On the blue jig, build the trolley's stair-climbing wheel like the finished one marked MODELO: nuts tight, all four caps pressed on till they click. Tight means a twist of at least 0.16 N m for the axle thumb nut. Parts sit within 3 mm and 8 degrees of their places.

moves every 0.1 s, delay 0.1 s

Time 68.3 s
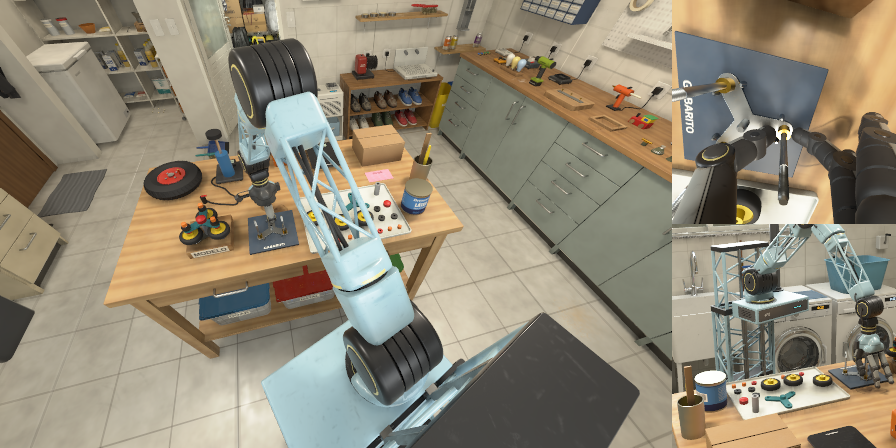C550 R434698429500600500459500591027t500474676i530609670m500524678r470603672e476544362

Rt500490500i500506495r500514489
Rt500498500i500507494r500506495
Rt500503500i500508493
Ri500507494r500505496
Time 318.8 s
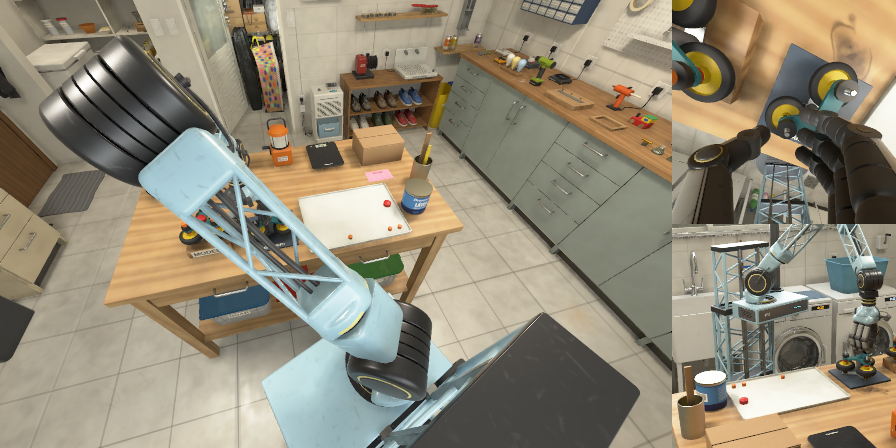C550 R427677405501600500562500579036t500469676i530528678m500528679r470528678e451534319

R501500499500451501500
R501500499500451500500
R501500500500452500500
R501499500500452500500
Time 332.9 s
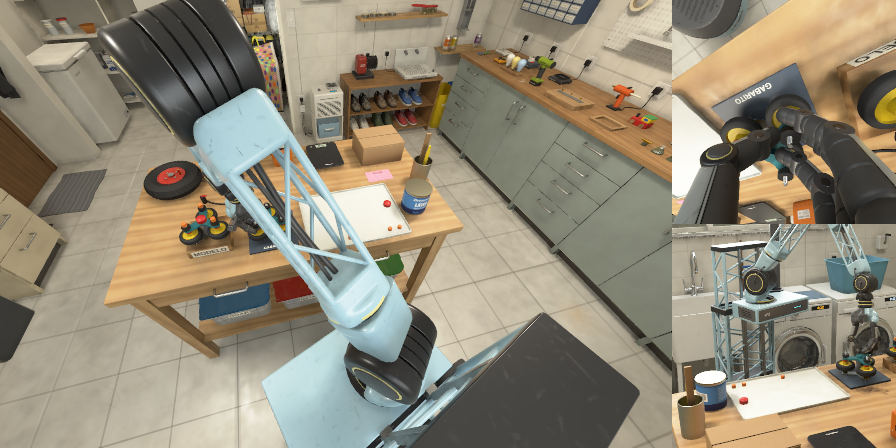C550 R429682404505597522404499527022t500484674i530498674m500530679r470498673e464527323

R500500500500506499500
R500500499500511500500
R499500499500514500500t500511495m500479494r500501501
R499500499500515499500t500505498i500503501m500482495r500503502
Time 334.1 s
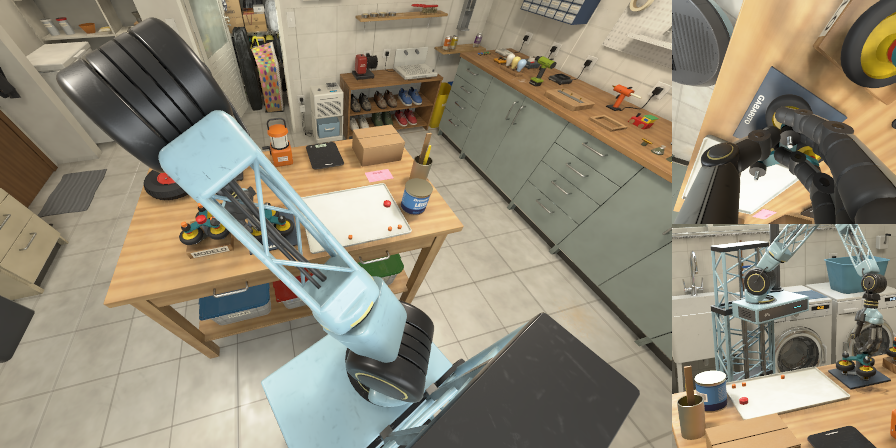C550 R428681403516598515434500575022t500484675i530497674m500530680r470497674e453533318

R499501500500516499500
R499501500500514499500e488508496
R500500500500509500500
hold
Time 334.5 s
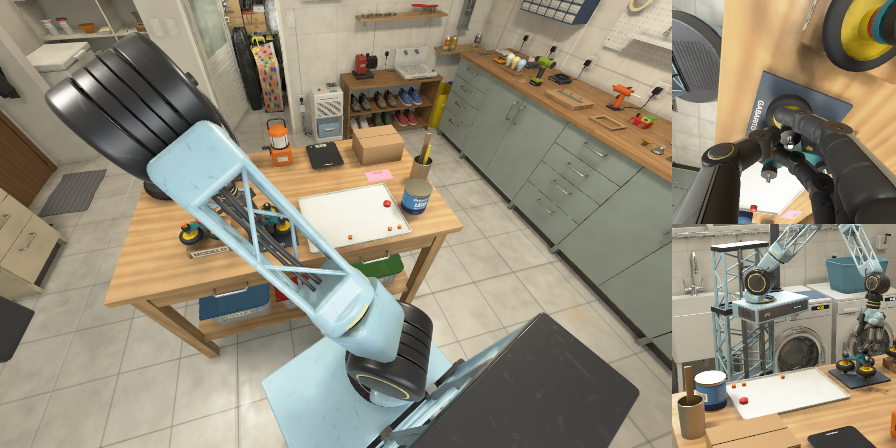C550 R428681403519597512449499586022t500484675i530496673m500530680r470496674e449535317

hold
hold
R500500500500499499500t500507497m500487497
R500500500500497499500t500501500m500499500
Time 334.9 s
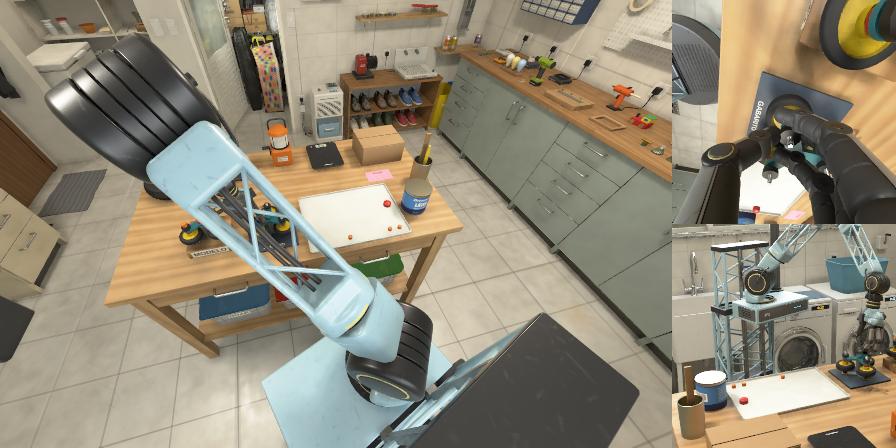C550 R428681403519597512448500585022t500484675i530496673m500530680r470496674e449535317

R500500501500497500500t500499500i500501500m500501500r500501500
R499500501499497500500
R499501502499496500500t500499500i500502500m500501500r500502500
R499501502500496500500i500502500r500502500
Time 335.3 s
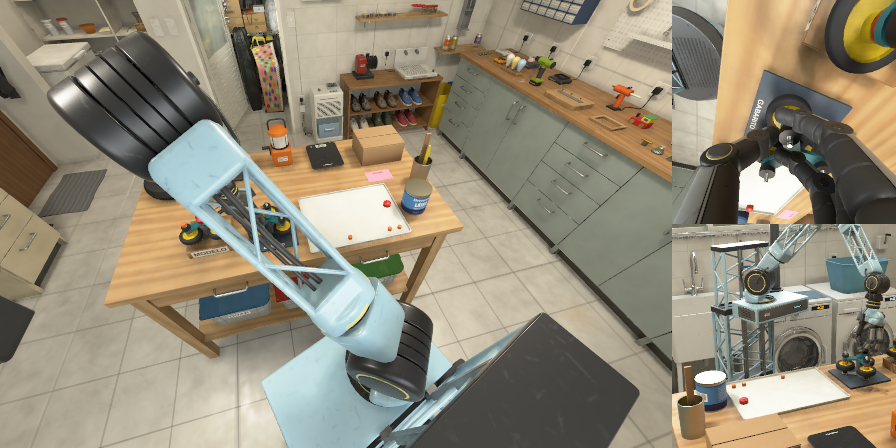C550 R427682404519597513443500582026t500481675i530497673m500531680r470497674e450535318

R499500502t500496500i500506501m500504500r500506501
Rt500491500i500516503m500506499r500516503
R499500502t500486499i500521503m500508498r500516502
Rt500486500i500517503r500521503
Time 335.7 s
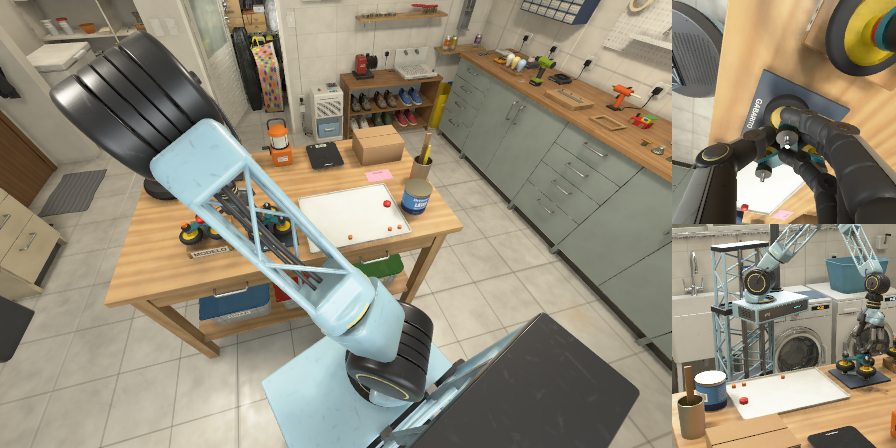C550 R427682404518597513441500581040t500474675i530511676m500537679r470510676e450535318

Rt500494500i500517502m500502499r500518502
Rt500500501m500499500
Rm500497500r500507501
Rm500497500
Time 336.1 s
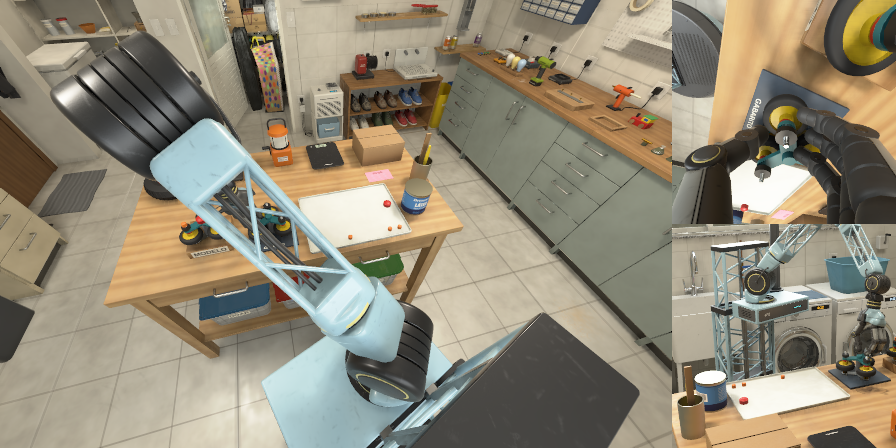C550 R427682404518597513441500581045t500469676i530528678m500537678r470528678e450535319

Rm500497500
R500500501i500501500m500497500
Rm500497500
R500500500m500497500
Rt500499500i500501500r500501500
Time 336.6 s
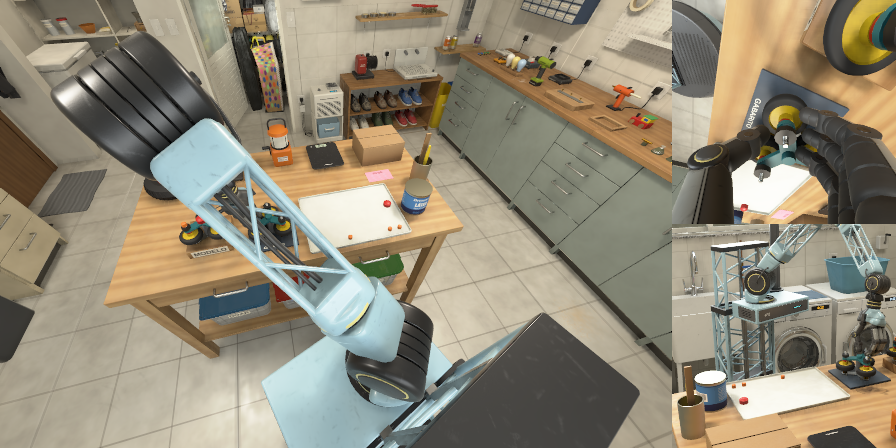C550 R427682405518597513441500581042t500469676i530528678m500534678r470528678e450535319

R500497500m500498500
R500494500499500501500m500498500r500501500
R501489500496500505500m500497500
R502484501493500510500
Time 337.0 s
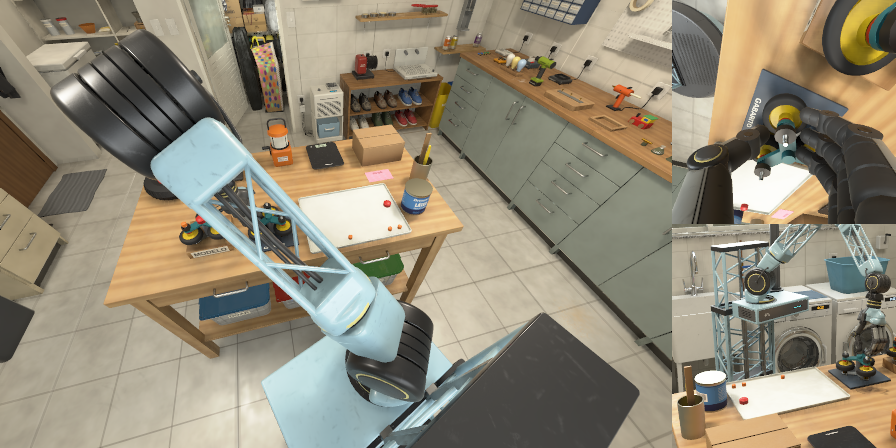C550 R427680404517598512441500581040t500468676i530529678m500532678r470529678e453533320

R503482502491500512500
R502483502491500512500
R500490501
R500497500498500503500
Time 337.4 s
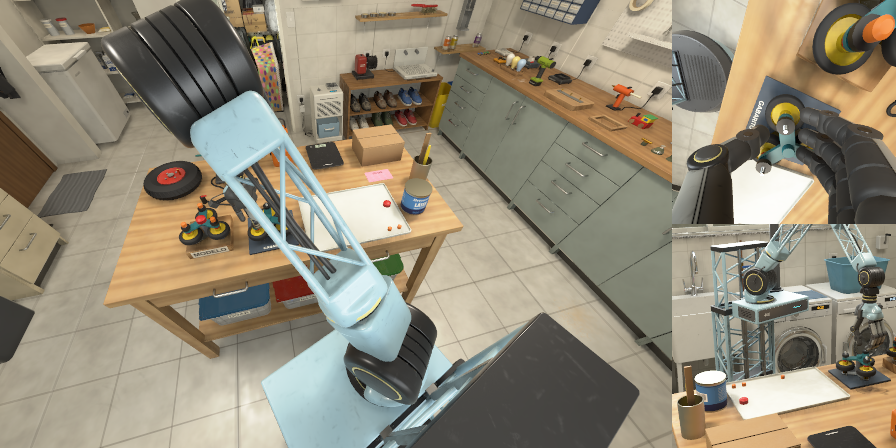C550 R427673405501600501441500581038t500468676i530529678m500530678r470529678e465527326

R499500499
hold
hold
hold
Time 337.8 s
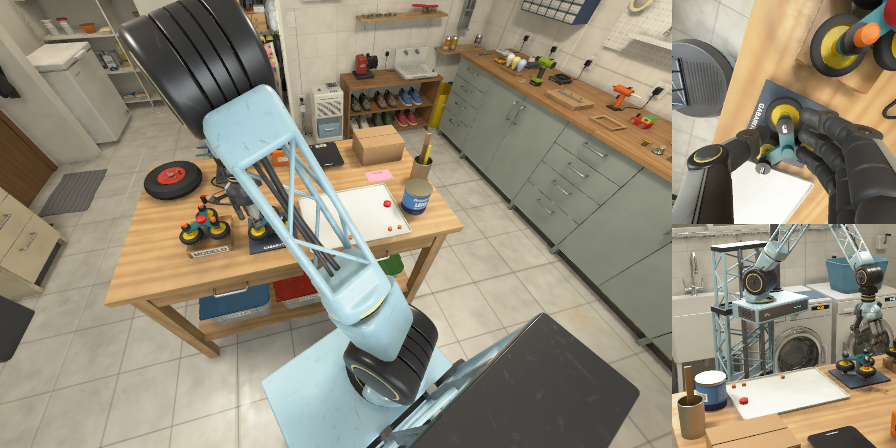C550 R427673405500600500441500581038t500468676i530529678m500530678r470529678e466527327

Rt500497501i500505502m500503501r500505501
Rt500482505i500523504m500517505r500520504
Rt500460505i500557500m500539505r500558500
Rt500447500i500573488m500546501r500574488
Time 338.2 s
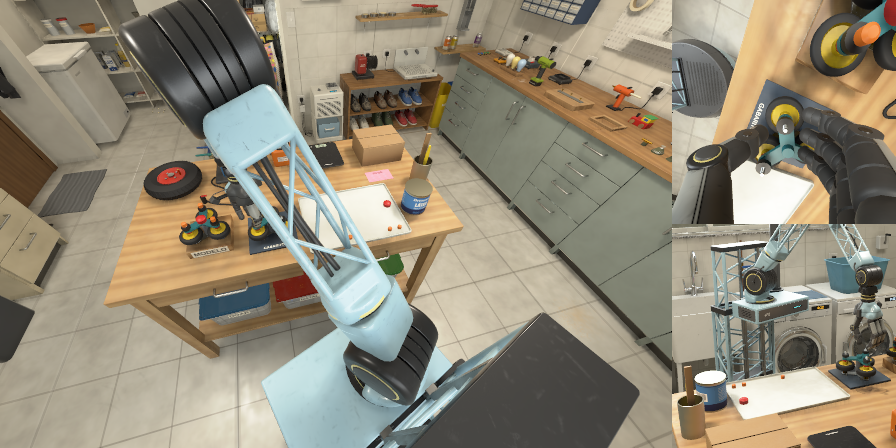C550 R427673405500600500441500581072t500452681i530555683m500548683r470553683e466527327

Rt500455495i500563480m500542495r500564480
Rt500474494i500541479m500526494r500540479
Rt500487495i500518488
Ri500510492r500511491
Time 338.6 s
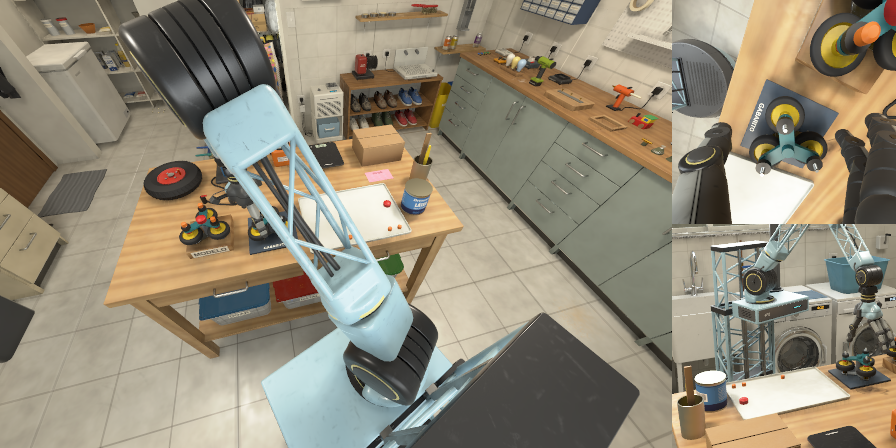C550 R427673405500600500441500581152t500411678i530618663m500588679r470617663e466527327

Rt500497499m500501500
R505497502t500502499m500496500r500503497
R514492505t500507500m500492500
R527491510t500509500m500490500
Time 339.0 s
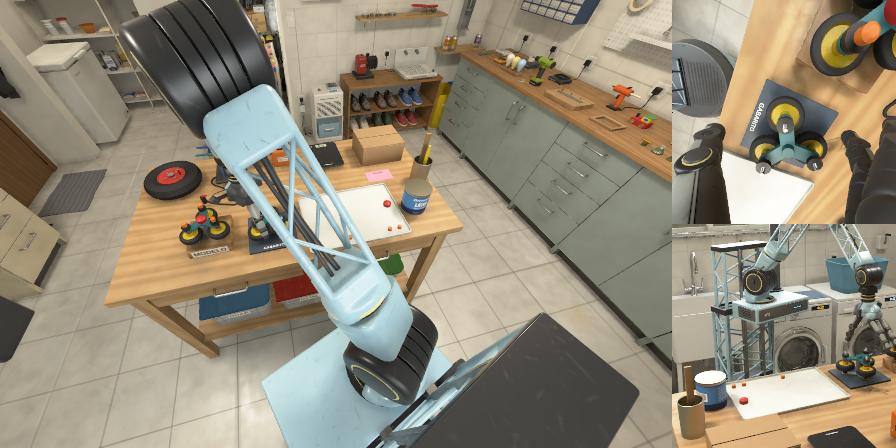C550 R429672405500600500441500581152t500410676i530624658m500587678r470624657e468526327

R540495514t500510500m500490500
R547500518t500510500m500490500e516496509
R550502519t500508500m500490500
R550504518t500507499m500490499
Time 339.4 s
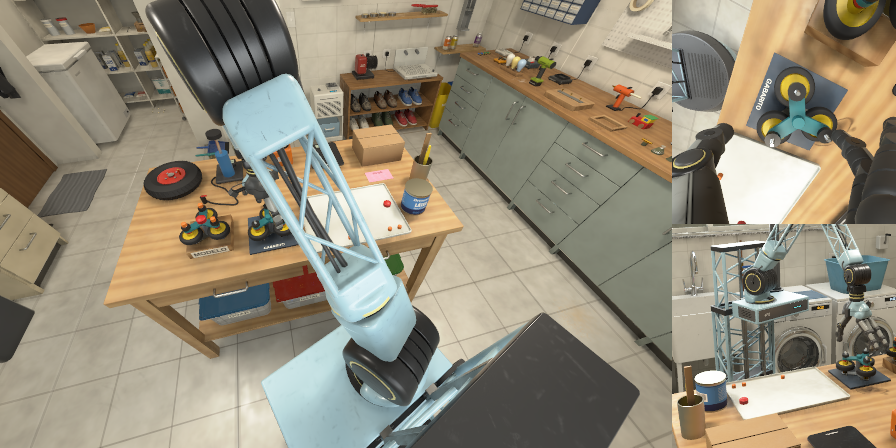C550 R446670412500600500441500581129t500422677i530624657m500574678r470625657e475524331

R550505519500501500500t500506499m500489499
R551506519t500506499m500489500
R550506519t500507500m500489501
R550506518500501499500t500508500m500489501
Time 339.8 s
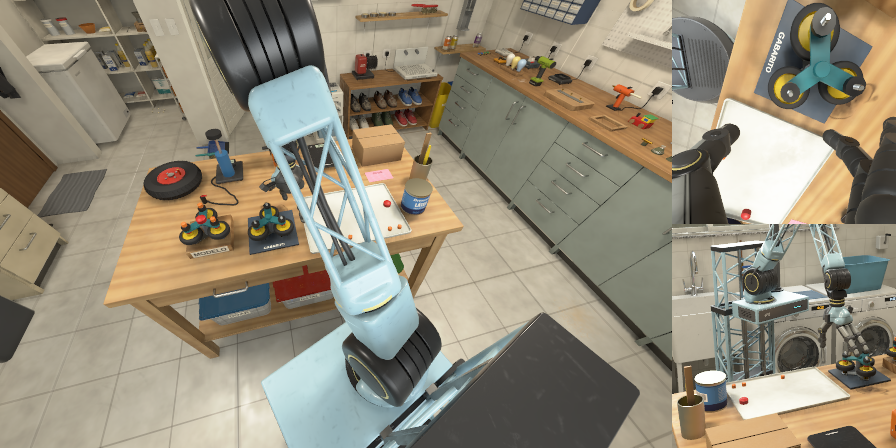C550 R468673420499600500442500581108t500429676i530624657m500561678r470625657e484523338

R550506518t500509500m500489500
R550506519t500509500m500489497
R551506519t500509500m500489492
R551506519t500509500m500489487e516506518
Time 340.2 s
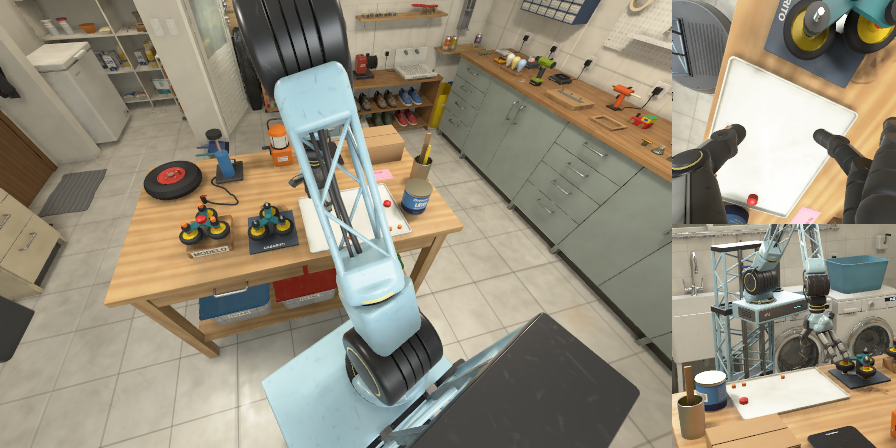C550 R490675428500600500442500582085t500438676i530624657m500547677r470625657e492525346

R550505518t500509500m500490485e516506518
R549506518500501500500t500509500m500490490e518507519
R550506518t500510495m500496495
R550506519t500511490m500497498
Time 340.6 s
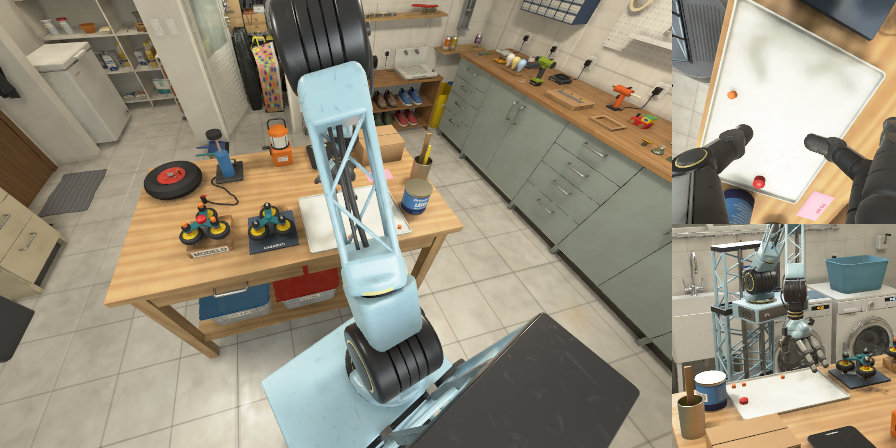C550 R512678435500600499443500582061t500448676i530624657m500533661r470625657e500528355

R550506518t500511486m500497500
R549506518t500510486m500497500
R548507518501501499500t500510491
R546509517t500503501m500497499r500499501
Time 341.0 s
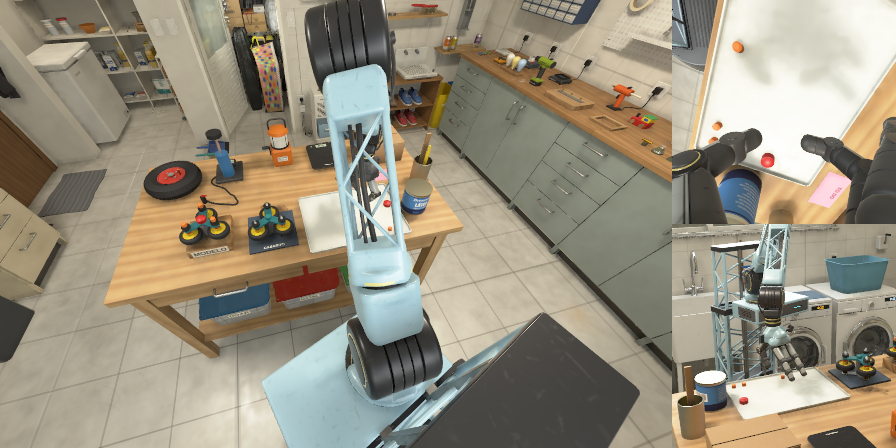C550 R534681443500600499443500582043t500464660i530624657m500530660r470625657e510533364

R544510517t500501503i500496503m500490496r500496504
R541513515t500496500i500501499m500499500r500501500e519516520
R538516513t500501497m500503501r500501499e517518520
R529519510t500502497m500505502
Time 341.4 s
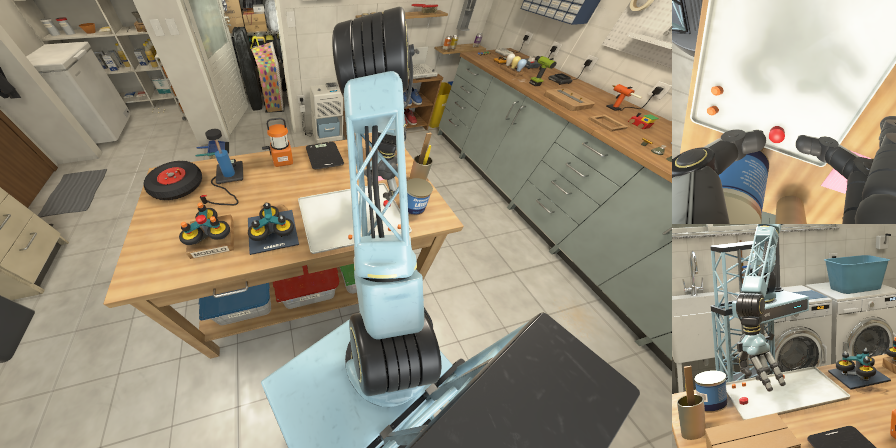C550 R552686450500600499443500582037t500465660i530623658m500525659r470624657e519540372

R517520506i500501499
R507516503t500503499
R502507501r500505496
Rt500502500
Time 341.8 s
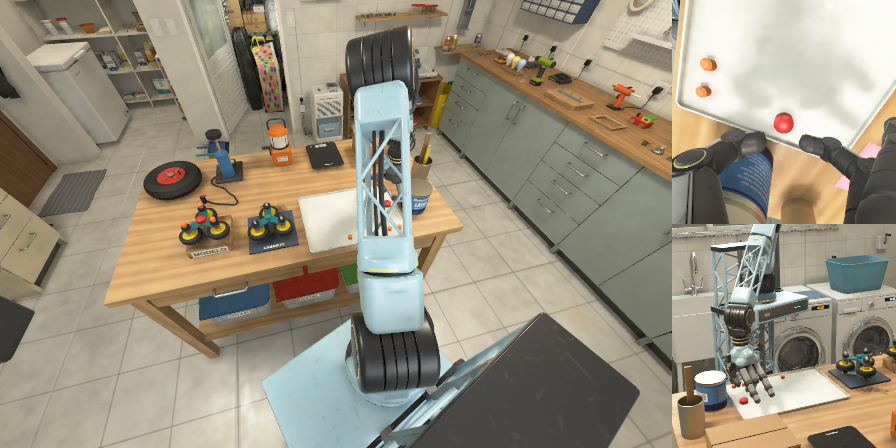C550 R559693453500600500444500583038t500467658i530625657m500529660r470621661e522545376

hold
R499500500r500501499
hold
hold
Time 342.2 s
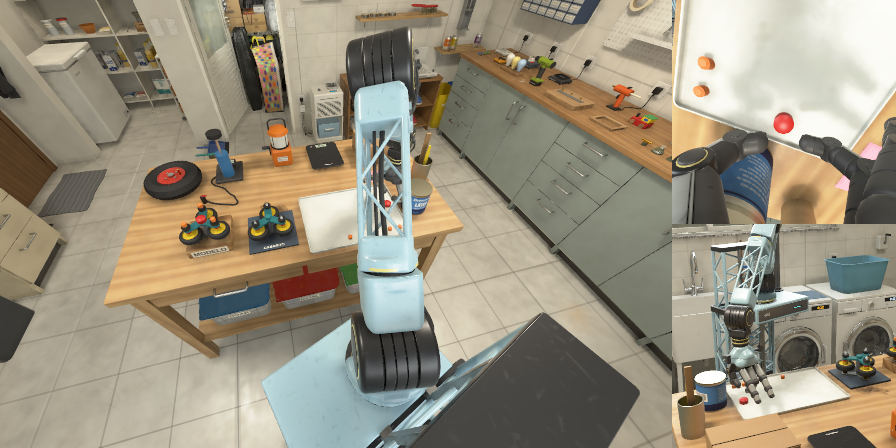C550 R559693453500600500444500583036t500469658i530625657m500529660r470625657e522545376

hold
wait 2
R501508500
R501516499
R501520499
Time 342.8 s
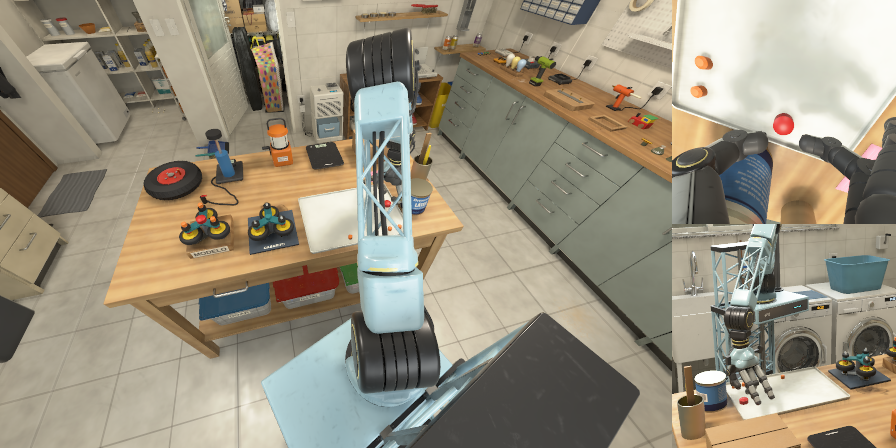C550 R559697452500600500443500583037t500469658i530625657m500529660r470625657e523547378

R500518500
R500514500
R500511500
hold
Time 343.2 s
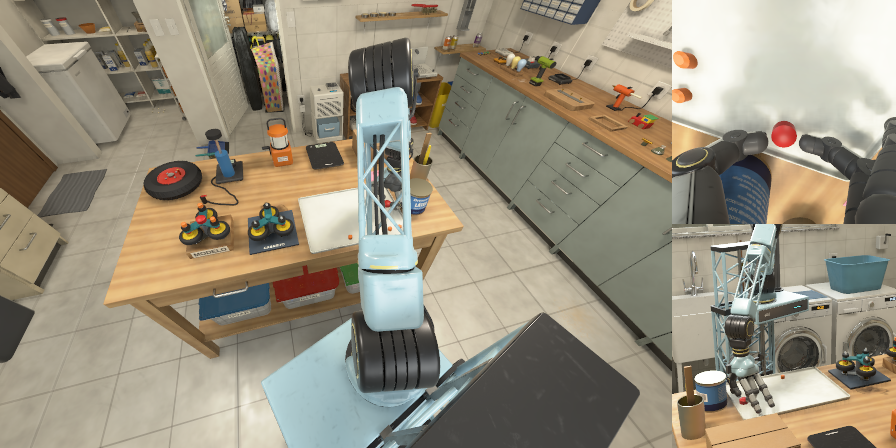C550 R559703452500600500443500582037t500469658i530625657m500529660r470625657e524550381

hold
R500500500
hold
Rt500502500m500498500
Rt500505500m500495500
